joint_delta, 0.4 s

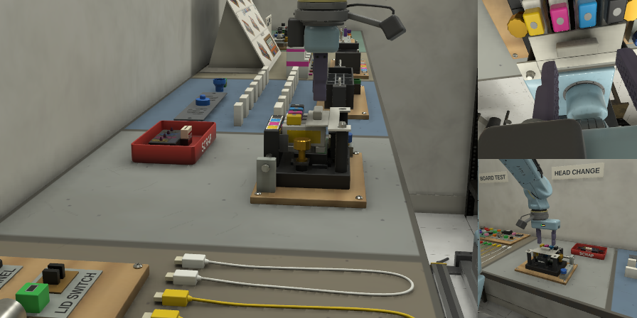R joints -4 5 3 117 -19 68 -14, 427 45 978, 0 0 -100, 5 -100 0, 50. Torso joints 400. Base. Camera 406 961 1141, 13 -95 -27, -99 -14 -1

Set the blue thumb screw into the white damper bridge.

R554473488532504495119477 B500500500
